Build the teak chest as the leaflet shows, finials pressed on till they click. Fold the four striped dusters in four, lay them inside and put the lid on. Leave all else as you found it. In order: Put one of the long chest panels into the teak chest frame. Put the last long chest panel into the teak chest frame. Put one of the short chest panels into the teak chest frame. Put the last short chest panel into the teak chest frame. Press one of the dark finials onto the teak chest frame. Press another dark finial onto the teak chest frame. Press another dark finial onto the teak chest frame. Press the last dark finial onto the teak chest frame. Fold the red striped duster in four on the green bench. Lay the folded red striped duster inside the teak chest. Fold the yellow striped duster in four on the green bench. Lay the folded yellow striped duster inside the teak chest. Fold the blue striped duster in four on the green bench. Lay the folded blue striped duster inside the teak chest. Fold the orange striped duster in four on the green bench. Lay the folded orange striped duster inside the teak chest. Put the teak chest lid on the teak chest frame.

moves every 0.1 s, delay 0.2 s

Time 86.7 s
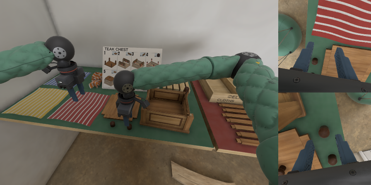C537 R484609341500600500478500403042e608548362 L427582355500600500522500597041e320551292

hold
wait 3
R502499500 L502498499
R503499500 L503498499
hold
hold
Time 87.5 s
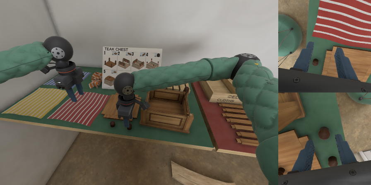C537 R484610341500600500478500403042e608548362 L426582354500600500522500597041e320551292

hold
R501502499
R501506499
R501511498
R501514498500499500500
